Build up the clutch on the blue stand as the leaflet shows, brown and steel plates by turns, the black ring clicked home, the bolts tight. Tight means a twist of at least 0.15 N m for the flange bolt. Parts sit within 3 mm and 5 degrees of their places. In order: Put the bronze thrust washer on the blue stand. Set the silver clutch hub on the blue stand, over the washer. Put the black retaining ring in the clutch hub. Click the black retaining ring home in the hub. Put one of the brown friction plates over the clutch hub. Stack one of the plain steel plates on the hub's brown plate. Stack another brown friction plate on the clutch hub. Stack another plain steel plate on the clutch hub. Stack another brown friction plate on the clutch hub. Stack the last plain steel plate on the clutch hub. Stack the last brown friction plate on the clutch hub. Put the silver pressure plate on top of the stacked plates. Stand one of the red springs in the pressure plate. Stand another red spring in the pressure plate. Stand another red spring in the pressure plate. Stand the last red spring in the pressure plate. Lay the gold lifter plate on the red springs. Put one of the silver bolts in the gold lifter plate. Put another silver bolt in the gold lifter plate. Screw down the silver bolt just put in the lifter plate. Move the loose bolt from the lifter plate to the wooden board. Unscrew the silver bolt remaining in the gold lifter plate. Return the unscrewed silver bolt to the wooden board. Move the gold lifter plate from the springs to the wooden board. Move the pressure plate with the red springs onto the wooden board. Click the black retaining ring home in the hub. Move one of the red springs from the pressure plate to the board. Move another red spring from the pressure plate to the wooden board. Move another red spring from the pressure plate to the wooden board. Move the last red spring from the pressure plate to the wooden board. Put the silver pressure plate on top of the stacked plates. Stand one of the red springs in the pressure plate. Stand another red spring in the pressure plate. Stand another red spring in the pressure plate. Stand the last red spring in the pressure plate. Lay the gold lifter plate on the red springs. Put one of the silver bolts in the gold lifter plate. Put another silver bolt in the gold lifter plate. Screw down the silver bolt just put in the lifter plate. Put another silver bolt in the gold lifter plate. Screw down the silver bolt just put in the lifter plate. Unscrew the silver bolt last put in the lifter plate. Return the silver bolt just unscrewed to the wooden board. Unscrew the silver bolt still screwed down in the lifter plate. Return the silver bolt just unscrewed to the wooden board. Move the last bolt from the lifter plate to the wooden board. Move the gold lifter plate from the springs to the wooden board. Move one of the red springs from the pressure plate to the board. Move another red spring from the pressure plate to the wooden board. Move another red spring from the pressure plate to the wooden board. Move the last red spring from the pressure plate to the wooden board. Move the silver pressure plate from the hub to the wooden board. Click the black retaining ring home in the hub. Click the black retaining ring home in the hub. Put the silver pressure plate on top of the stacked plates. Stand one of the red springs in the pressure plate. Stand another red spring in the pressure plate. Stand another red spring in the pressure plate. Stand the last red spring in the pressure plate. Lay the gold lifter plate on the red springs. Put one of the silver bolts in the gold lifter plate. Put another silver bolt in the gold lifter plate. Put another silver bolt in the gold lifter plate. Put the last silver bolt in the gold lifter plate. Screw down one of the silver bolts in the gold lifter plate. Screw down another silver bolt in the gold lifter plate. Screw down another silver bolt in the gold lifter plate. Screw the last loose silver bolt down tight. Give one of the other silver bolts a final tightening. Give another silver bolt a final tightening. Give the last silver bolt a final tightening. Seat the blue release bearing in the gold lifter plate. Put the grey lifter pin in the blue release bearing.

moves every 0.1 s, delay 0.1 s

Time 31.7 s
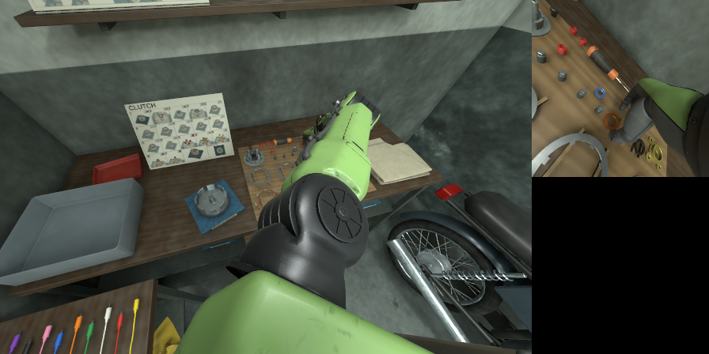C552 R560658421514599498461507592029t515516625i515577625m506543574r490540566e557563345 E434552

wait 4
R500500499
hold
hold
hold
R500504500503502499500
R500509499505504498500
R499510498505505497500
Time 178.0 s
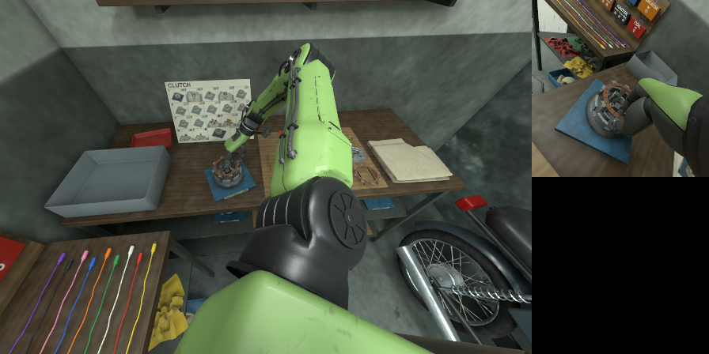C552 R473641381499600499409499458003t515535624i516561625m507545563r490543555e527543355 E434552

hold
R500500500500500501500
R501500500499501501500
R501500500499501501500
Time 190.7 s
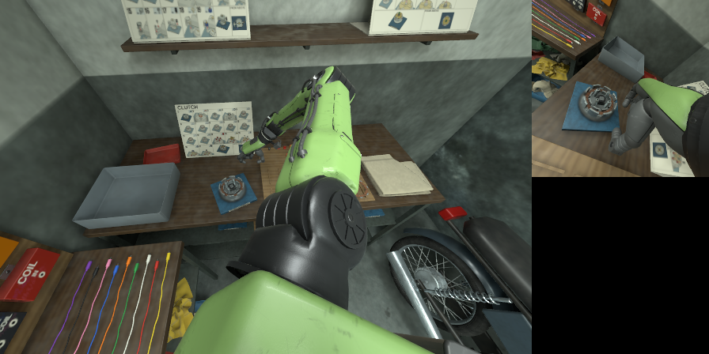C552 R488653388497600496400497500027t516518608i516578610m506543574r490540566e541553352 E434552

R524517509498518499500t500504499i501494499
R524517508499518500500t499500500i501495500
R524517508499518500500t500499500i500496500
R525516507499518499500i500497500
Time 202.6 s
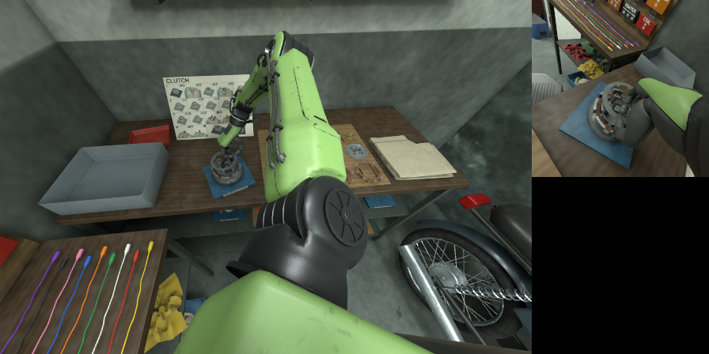C552 R470634381513599493413508451003t518533607i519557608m506544565r490542557e515538355 E434552

hold
hold
R500499499
R500495500e500495500
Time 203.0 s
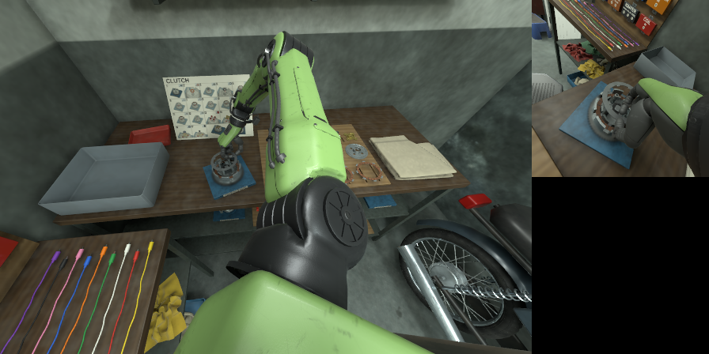C552 R470635381513599493413508451003t518533607i519557608m506544565r490542557e515538355 E434552

R500490500e500489500
R500488499e500487500
R500492499e500491500
Re500497500
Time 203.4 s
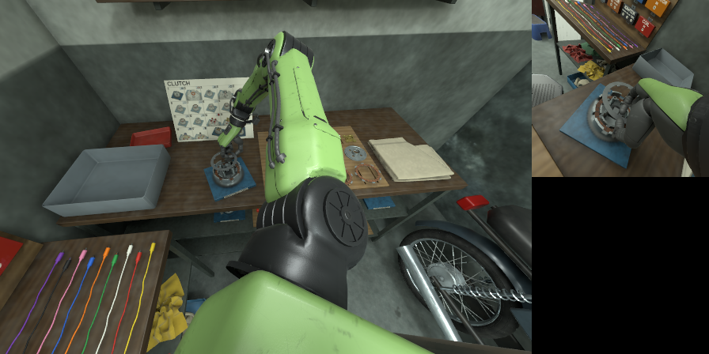C552 R470635381513599493413508451003t518533607i519557608m506544565r490542557e515539355 E434552

hold
R500500500
hold
hold
R500503499501501498500
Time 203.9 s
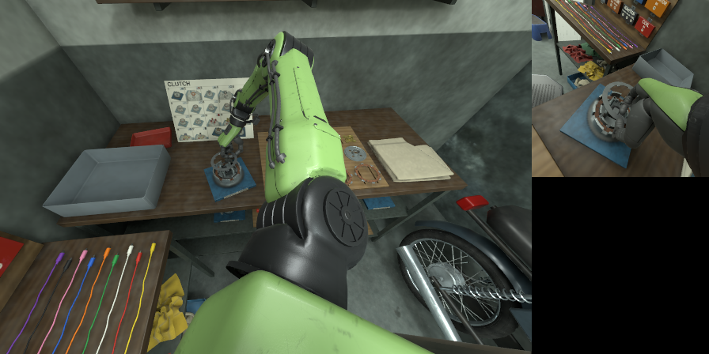C552 R470635381513599493413508451003t518533607i519557608m506544565r490542557e515538355 E434552

R500507500501501495500
R500509500502501494500
R500510500502501495500
R500507499502501496500
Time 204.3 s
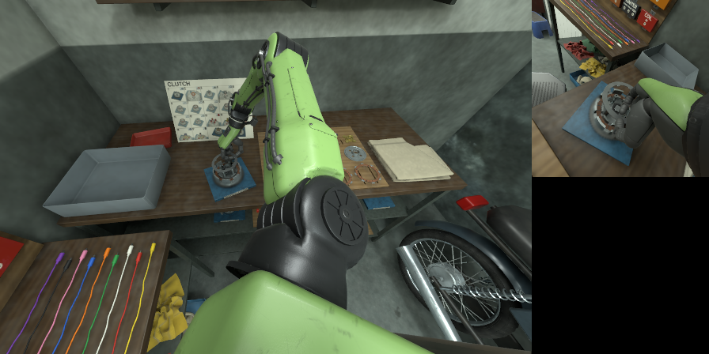C552 R470637381518598494413513453003t518533607i519557608m506544565r490542557e511539355 E434552

R501505499501501497500
hold
hold
hold
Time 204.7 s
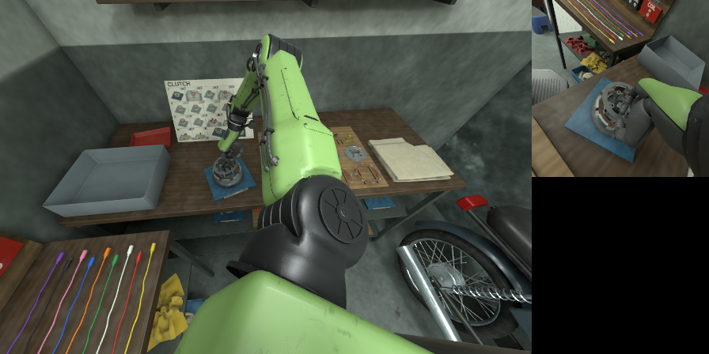C552 R471640381523597495413518454003t518533607i519557608m506544565r490542557e509539355 E434552

Rt500503498
hold
hold
hold
hold
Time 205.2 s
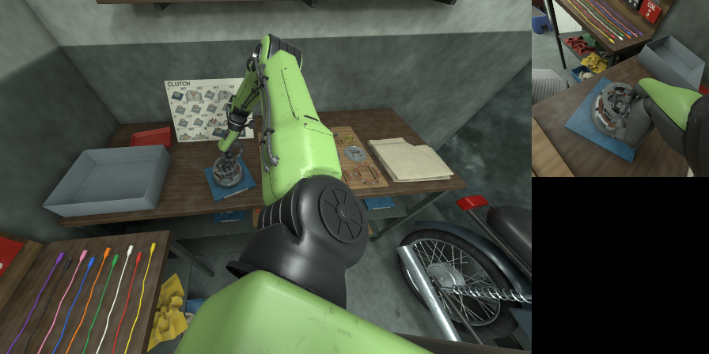C552 R471639381522597495413518454003t518533607i519558608m506544565r490542557e509539355 E434552

R500497499e500497500
R500495499e500495500
hold
hold
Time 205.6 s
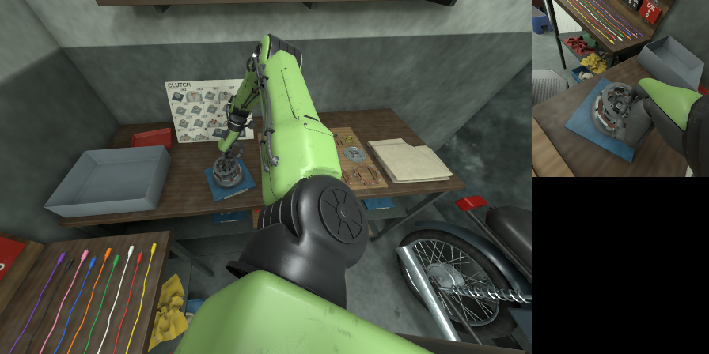C552 R471640381522597496413518454003t518533607i519558608m506544565r490542557e509539355 E434552

hold
hold
R499501500501500500500
R499502499
R499502499
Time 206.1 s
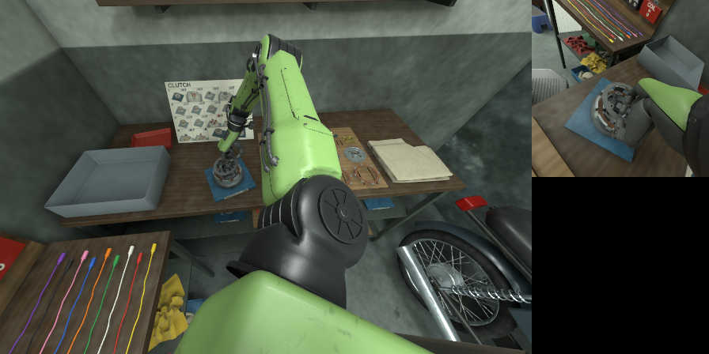C552 R470640381523597496413518454003t518533607i519558608m506544565r490542557e509539355 E434552

hold
R499500500500501500500
hold
R500499500500500500500
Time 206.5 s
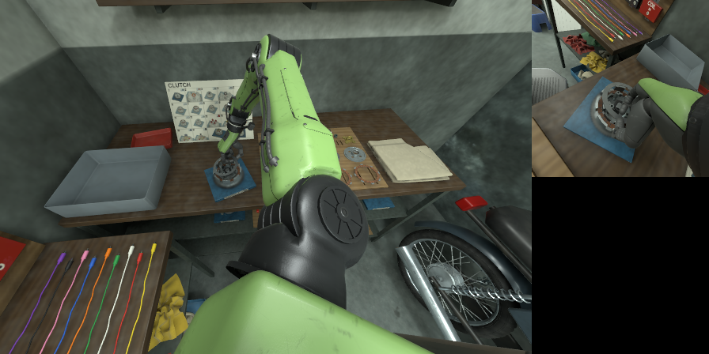C552 R470641380523597497413519455003t518533607i519558608m506544565r490542557e509539355 E434552

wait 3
R500500500
R500501500
hold
R500502499
R500503500
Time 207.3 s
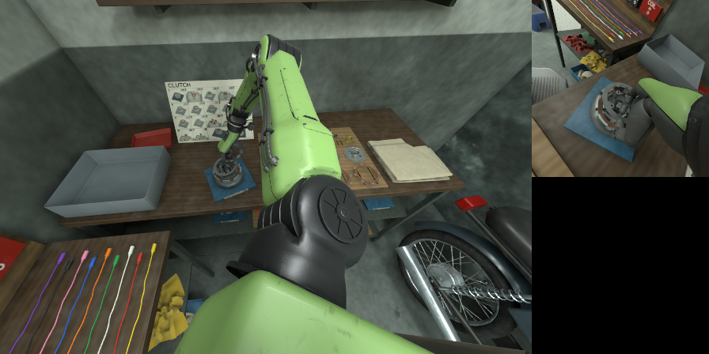C552 R470641381523597497413519455003t518533607i519558608m506544565r490542557e508539355 E434552

R500503500
R499503500
R499504499
R500504500e500505500
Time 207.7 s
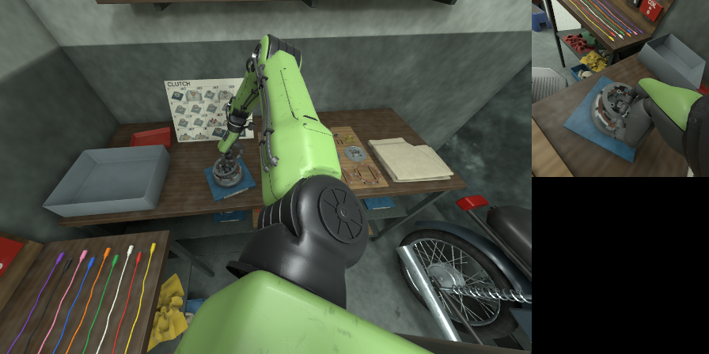C552 R470641381523597497413519455003t518533607i519558608m506544565r490542557e509539355 E434552

R500504500e500505500
R500505500e500505500
R500504500e500505500
R500504500e500505500
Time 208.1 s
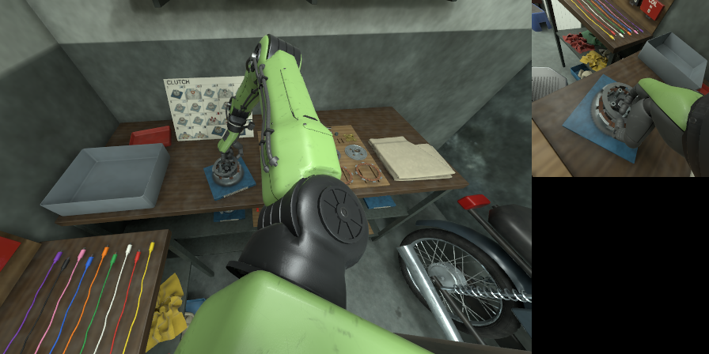C552 R470641381523597497413519455003t518533607i519558608m506544565r490542557e508539355 E434552

R500504500e500505500
R500505499e500505500
R500505499e500504500
R500504500e500504500
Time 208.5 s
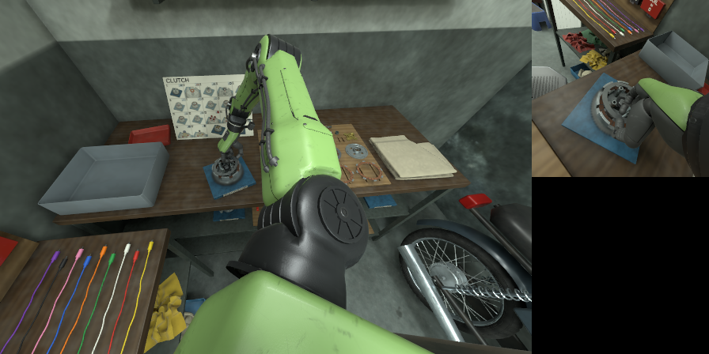C552 R470641381523597497413519455003t518533607i519558608m506544565r490542557e508539355 E434552

R500503500e500504500
R500503500e500503500
R500502500
R500502500
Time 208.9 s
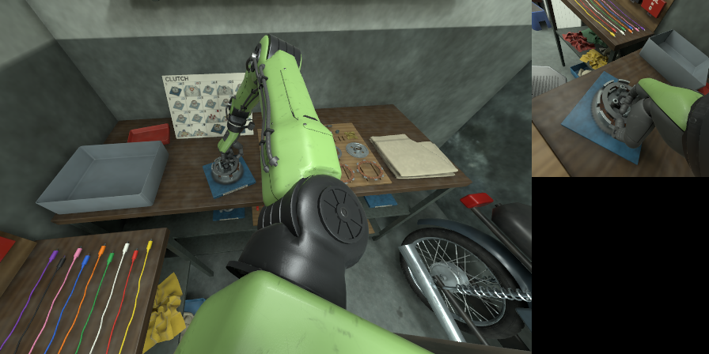C552 R470641381523597497413519455003t518533607i519558608m506544565r490542557e509539355 E434552

hold
hold
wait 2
R500501499t500502499i501496498
Rt500501500i500499500
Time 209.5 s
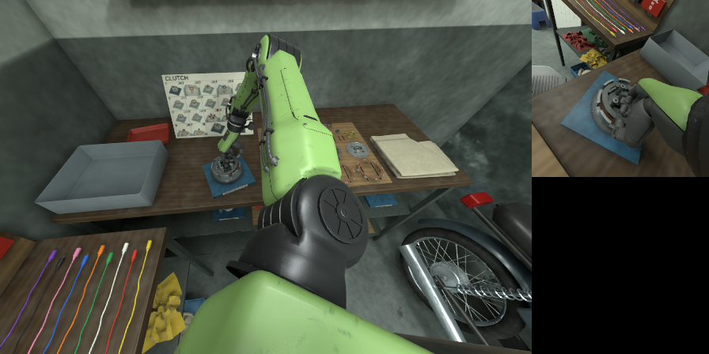C552 R470640381523597497413519455003t518533607i519558608m506544564r490542557e509539355 E434552

Rt500499500i500501500
R500500500t500497501i500503500
Rt500495501i500504499
Rt500495500i499506500
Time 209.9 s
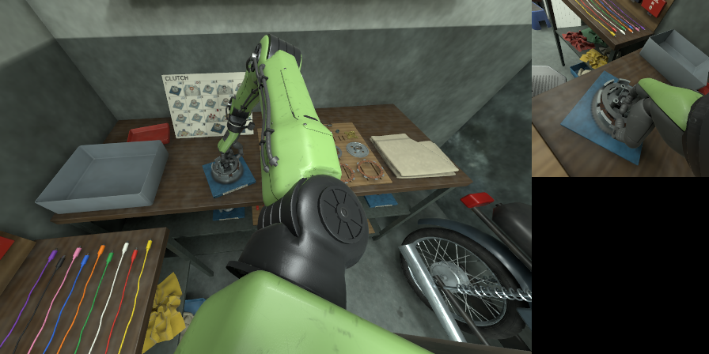C552 R470641381523597497413519455004t518532607i519559609m506544564r490542557e509539355 E434552

Rt500497499i499506499m500500503r500499504
Rt500499499i499504500m500497506r500499505
Rm500499509r500498506
Rm500501508r500499505
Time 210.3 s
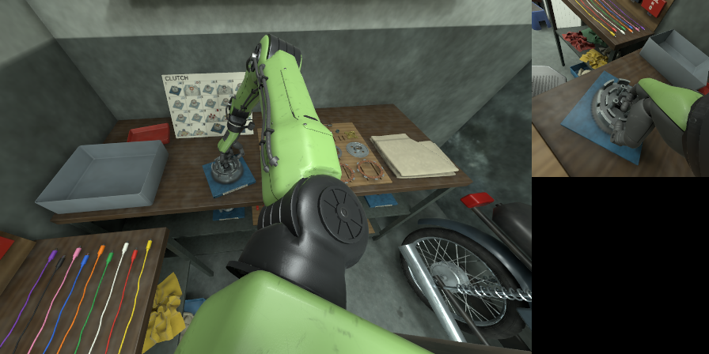C552 R470640381523597497413519455012t518528606i518565608m506543567r490541561e509539355 E434552

Rm500502508
Rm500502506r500500502
hold
R500500500
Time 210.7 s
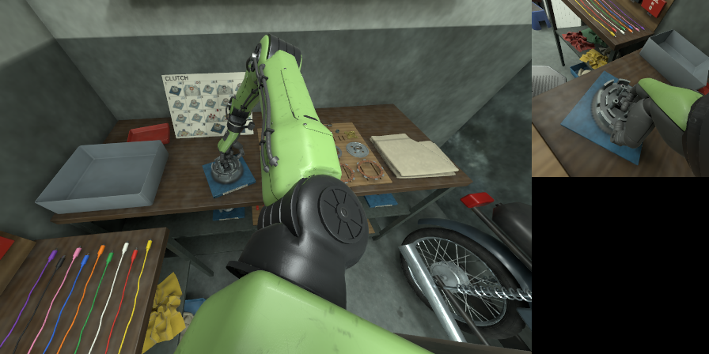C552 R470640381523597497413519455012t518528606i518566608m506544577r490540565e509539355 E434552

R500496500e499495500
R500490500m499500501e499489500
R500487499m500500499e499486500
R500490499m500498497e499490500
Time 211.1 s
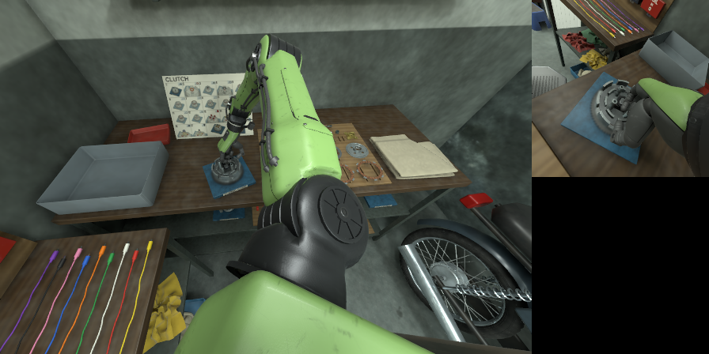C552 R470640381523597497413519455012t518528606i518566608m506545579r490540566e509539354 E434552

Rm500499498
Rm500499498
Rm500500498
R500500500
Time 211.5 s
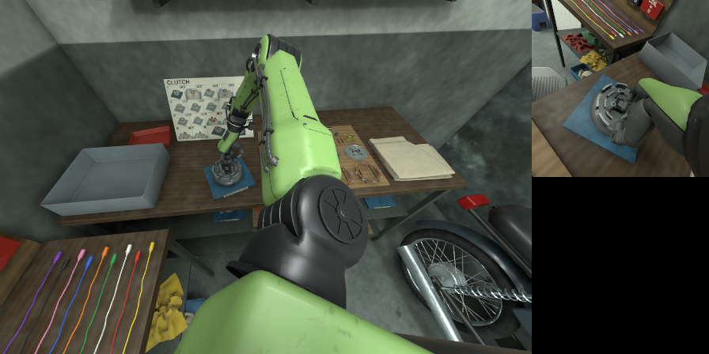C552 R470640381523597497413519455012t518528606i518566608m506543576r490540566e508539355 E434552

hold
B500500497
B500500490
B500500478
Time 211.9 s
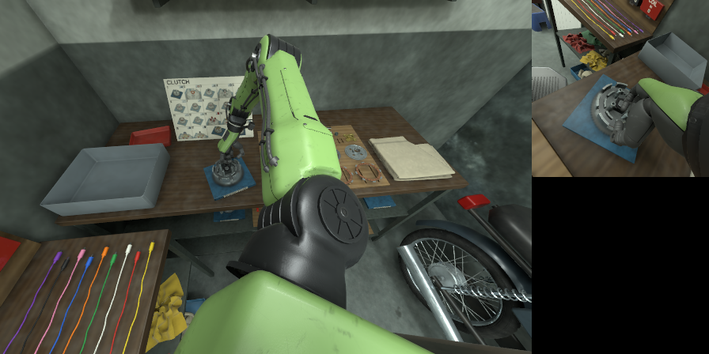C552 R470640381523597497413519455012t518528606i518566608m506543575r490540566e509539355 E434552

R501500500 B500500466
R502500500 B500500455
B500500446
R501500500 B500500438
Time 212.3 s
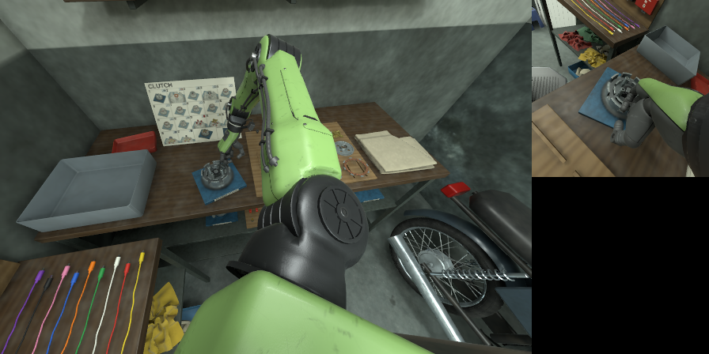C552 R471641381523597497413519454012t518528606i518566608m506543575r490540566e509539355 E434552

B500500432
R501499500 B500500427
R501499500 B500500423
B500500421
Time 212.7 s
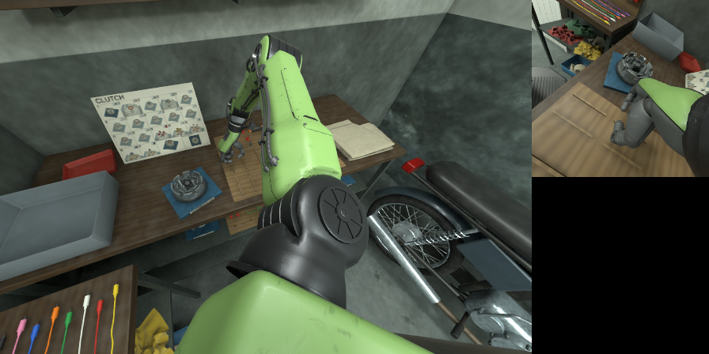C552 R471641381523597496413519454012t518528606i518566608m506543575r490540566e509539355 E434552

B500500421
B500500424
B500500428
B500500433
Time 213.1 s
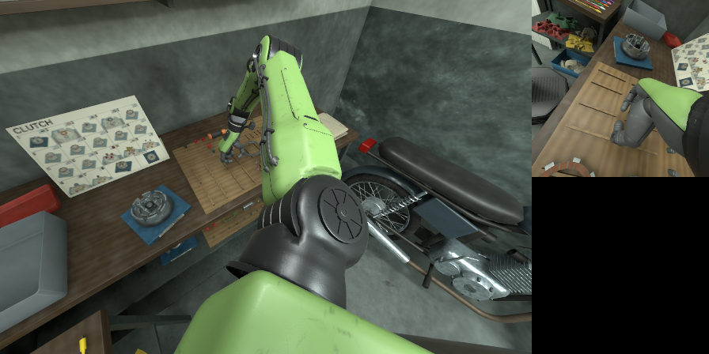C552 R471641381523597496413519454012t518528606i518566608m506543575r490540566e509539355 E434552

B500500440
B500500449
R499500499 B500500458
B500500468
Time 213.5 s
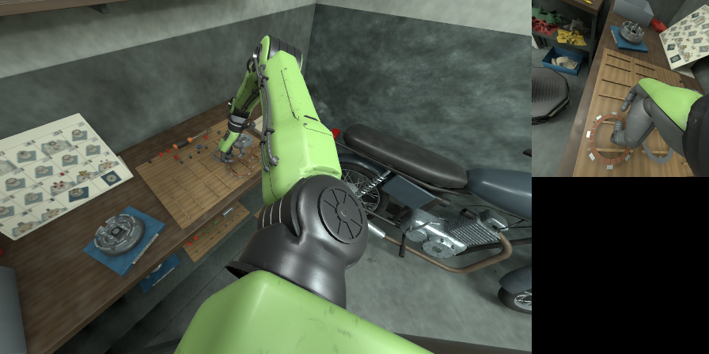C552 R471641381523597496413518454012t518528606i518566608m506543575r490540566e509539355 E434552

R498500499 B500500480
B500500492
R498499499
hold
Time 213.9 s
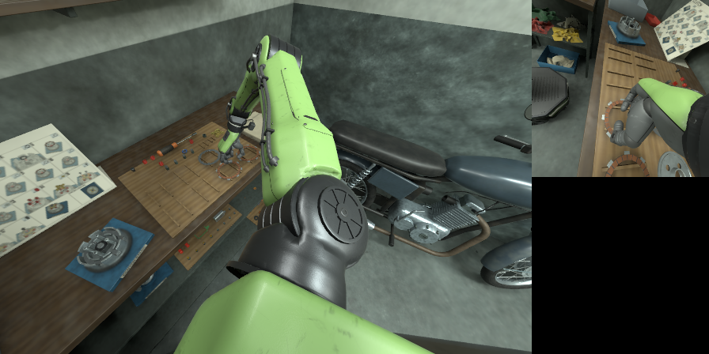C552 R470641381523597496413519455012t518528606i518566608m506543575r490540566e508539355 E434552

hold
hold
hold
Rt500498504i499503505
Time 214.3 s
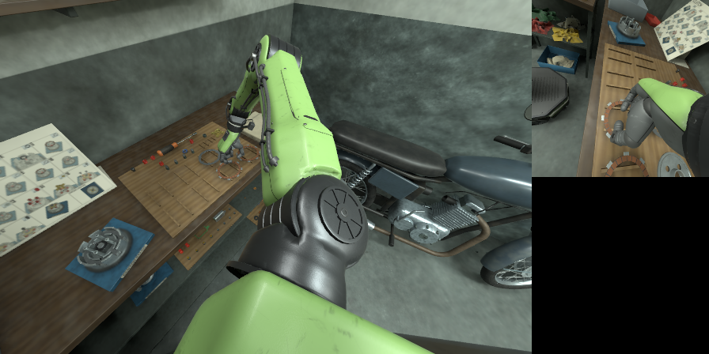C552 R470640380523597496413519454012t518528606i518566608m506543575r490540566e509539355 E434552

Rt500489513i497514514
Rt500475517i497529516
Rt499466513i499533510
Rt498471504i500521502
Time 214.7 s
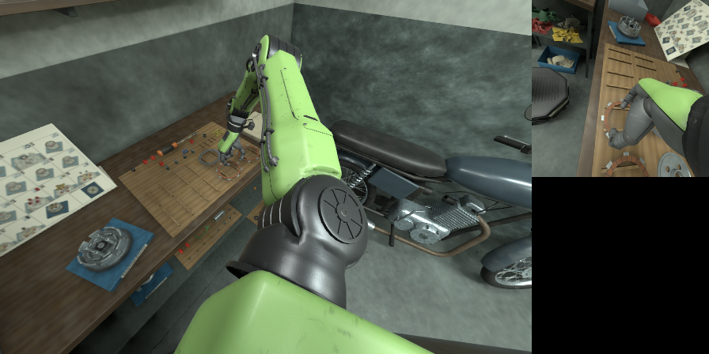C552 R470640380523597496413519454040t518511622i514588625m506543575r490540566e509539355 E434552

Rt498484499i501511498
Rt498493499
hold
hold
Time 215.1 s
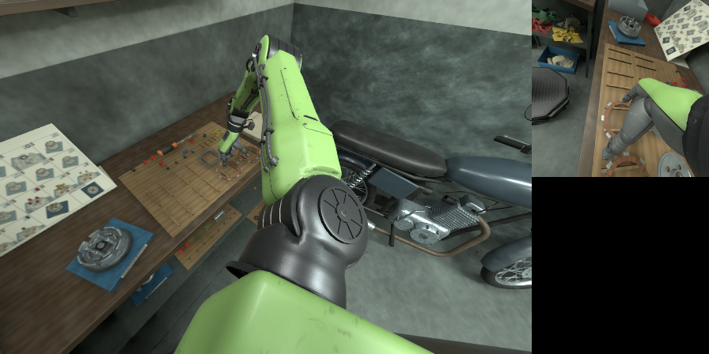C552 R470640380523597496413519454070t515488623i515602625m506543575r490540566e509539355 E434552

R497502499501504501500t500504501i500496500
R495505498503508502500t500512502i500488501
R493507497504511503500t500516501
R491508497505513504500t500513500i500494499
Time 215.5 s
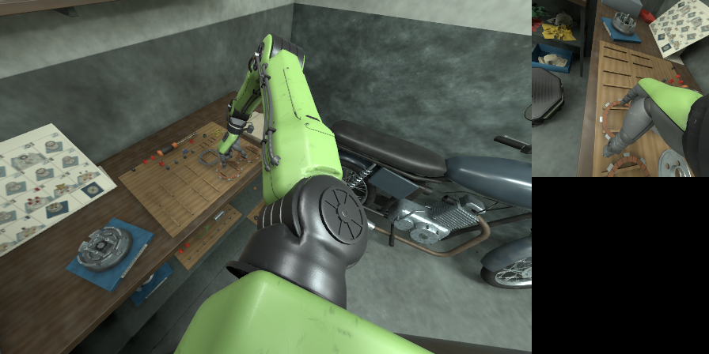C552 R469642380521598497409518462058t515495625i515593627m506543575r490540566e510539355 E434552

R490508496505515505500t500510500i500493499
R490508496505516505500t500512500i500491500
R491508495506516505500t500514500i500489500
R492506495506516505500i500489500
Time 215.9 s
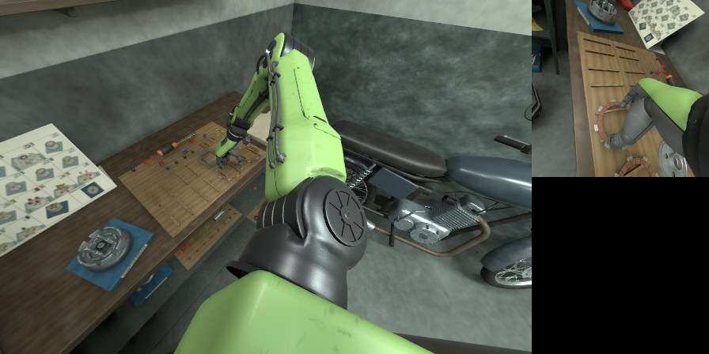C552 R464646379514599501402514485038t515511625i515583626m506543575r490540566e515539355 E434552

R493505495505516505500t500509500i500489500
R494504495505516505500t500508500
R496503494505516505500t500507500i500494500
R497501494505516505500t500503500i500495500
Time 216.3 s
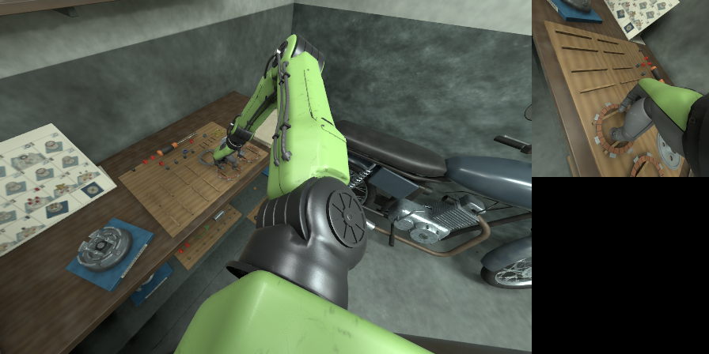C552 R461648377508599506401507510020t515523625i515572626m506543574r490540566e520540355 E434552

R498500493505516505500i500496499
R500499493505515505500t500505499i500492498m500500498r500500499
R502499493505516505500t500501500i499500500m500501500r500500501
R504498494505516505500
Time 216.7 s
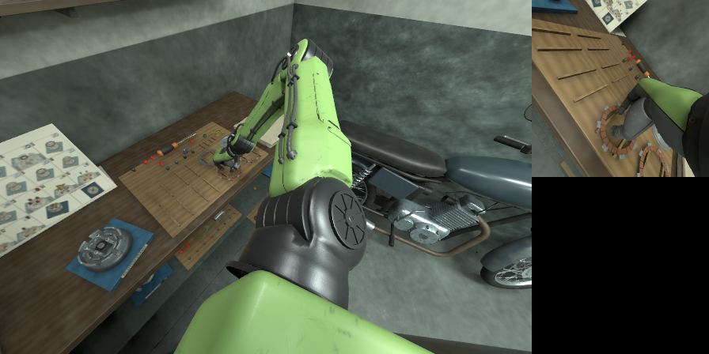C552 R461648374503599512406498533012t515527624i516565625m506543573r490540565e525542355 E434552

R509499496505516505500m500500501r500500501
R513501498504516505500
R515503501502515504500
R515505503501513503500
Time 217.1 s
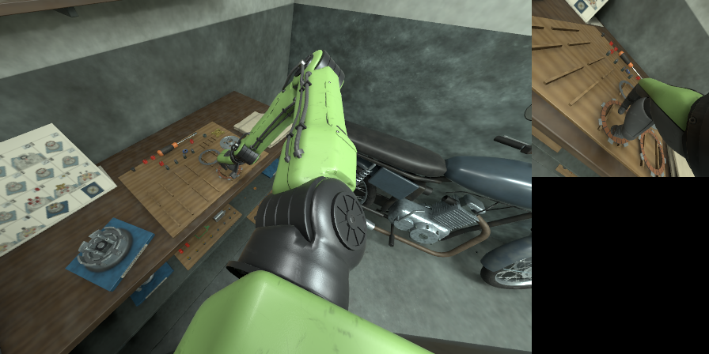C552 R465648373499598518417489555015t515526625i515568626m506543574r490540566e533546354 E434552

R513505503500510502500
R510504503500507501500
R507503502500504501500
R505502502500503501500
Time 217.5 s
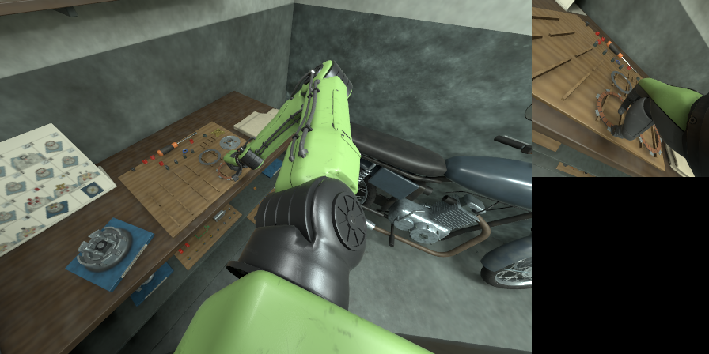C552 R470650374499598519426487566015t515526625i515568626m506543574r490540566e538551353 E434552

hold
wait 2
R500501499
R500503499
R500505500
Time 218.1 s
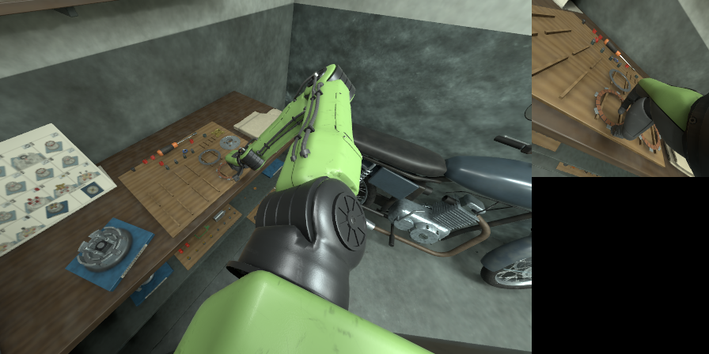C552 R471650375499598519427486567015t515526625i515568626m506543574r490540566e541552352 E434552

hold
hold
hold
hold
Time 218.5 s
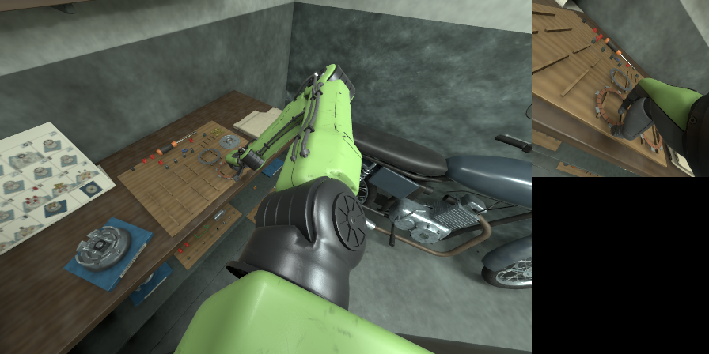C552 R471650375499598519427486567015t515526625i515568626m506543574r490540566e540552352 E434552

hold
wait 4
R500505500497498500500
R501509500493497500500
R501510501491497500500
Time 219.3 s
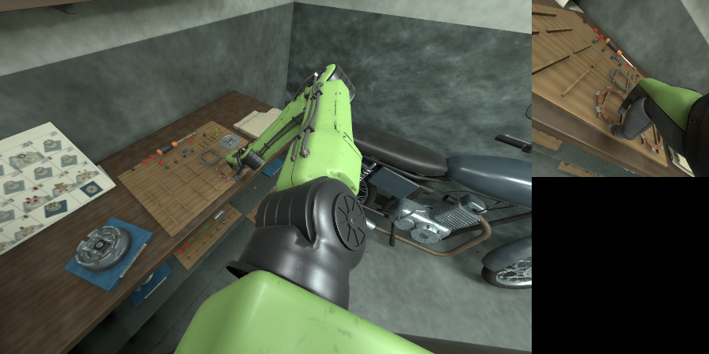C552 R471651375498599517426487566015t515526625i515568626m506543574r490540566e540552353 E434552

R500509501491496500500
R500507501492497499500
R500504501494498498500
R499503500496499498500
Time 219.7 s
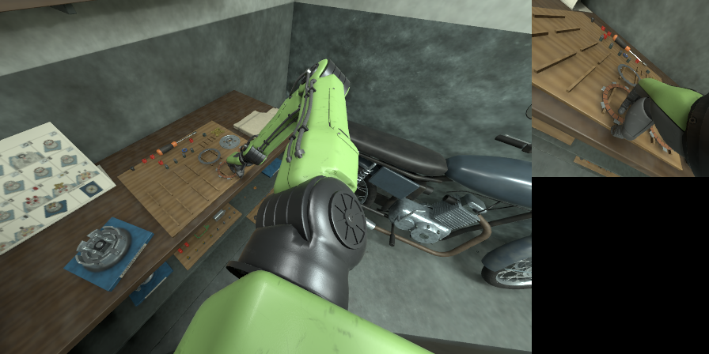C552 R471655375498600504423496564015t515526625i515568626m506543574r490540566e536549354 E434552

hold
hold
hold
Rt500506500i501494500
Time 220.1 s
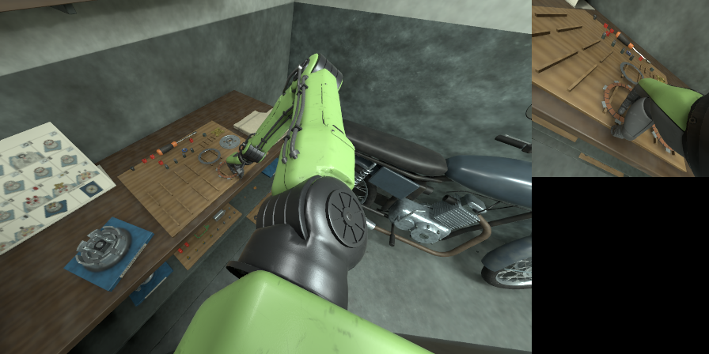C552 R471656375500600501422500563015t515526625i515568626m506543574r490540566e532548354 E434552

hold
Rt500506500i501493500
Rt500505500i500494500
Rt500505500i500494500
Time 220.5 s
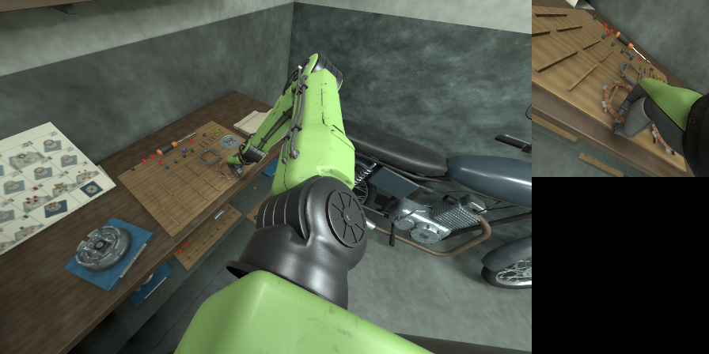C552 R471656375500600501422499563007t515531625i516562626m506543574r490540566e532548354 E434552

Rt500501499i500497499
Rt500506498i501492497m500500499r500500499
Rt501512496i502487495m500500497r500500497
Rt501516495i502486495
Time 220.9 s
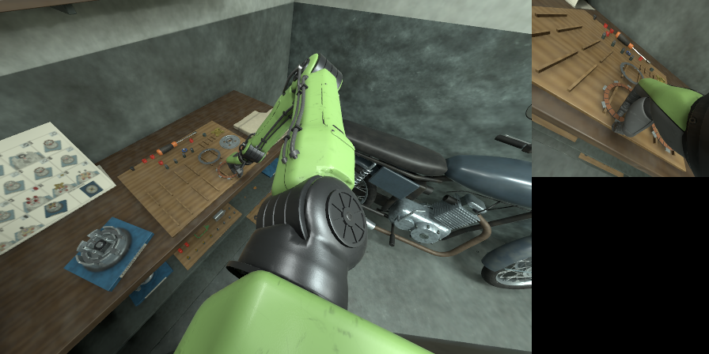C552 R471656375500600501422499563005t515532625i516560626m506543574r490540566e532548354 E434552

Rm500500497r500500497
R500500500m500500497r500500497
Rm500500497r500500497
Rm500500497r500500497
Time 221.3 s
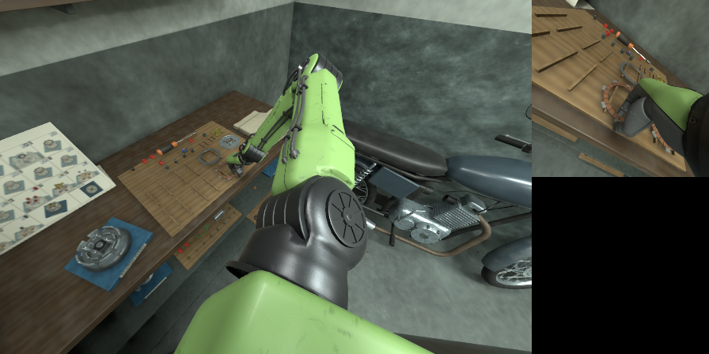C552 R471656375500600501422499563003t515533624i516559625m506544570r490540562e532548354 E434552

hold
Rt502515495m500500497r500501497
R500498499
R500493500e500492500
R500485500m500500497r500501498e500485500
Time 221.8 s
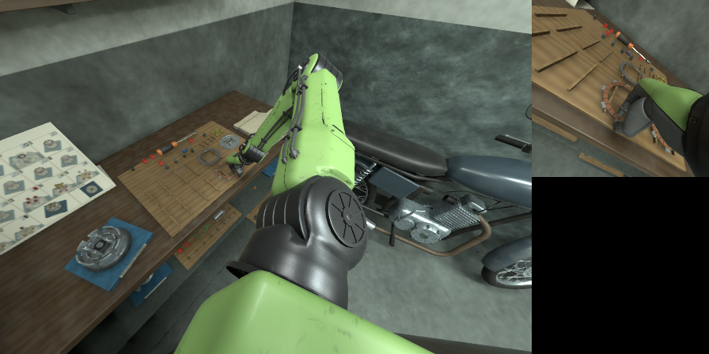C552 R471656375500600501422499563003t515533624i516559625m507544566r490541558e532548354 E434552

R500477499e502481500
R500472499e505479499
R501471499t502514496m500501499r500501499e504479499
R501473500e502479500
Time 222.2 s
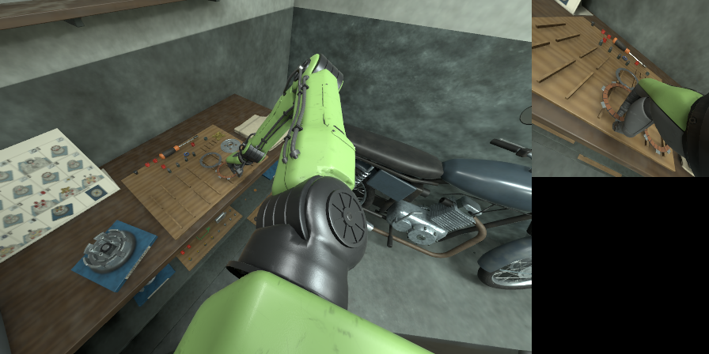C552 R471655375499600501422499563003t515533624i516559625m507544564r490542556e533548354 E434552

R502474500e500478500
R502475500e500478500
R502475499e499478500
R501478499e497477501
